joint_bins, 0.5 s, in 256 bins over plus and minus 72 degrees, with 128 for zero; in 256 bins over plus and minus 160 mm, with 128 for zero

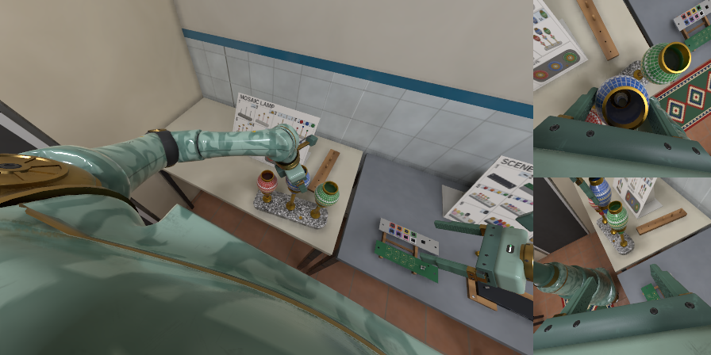R joints 55 81 -76 118 124 -49 137, 364 -263 329, 19 65 -73, 96 -27 0, 95. L joints 48 36 -68 109 74 -89 -132, 430 97 251, 27 -26 -93, -69 -72 0, 82. Torso joints 530. Base. Head 28 56. Camera 83 33 756, 49 26 -83, 47 -88 0

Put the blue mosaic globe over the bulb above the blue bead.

128 128 128 128 128 128 128 219 128 128 128 128 129 127 128 219 128 128 128 128 128 128
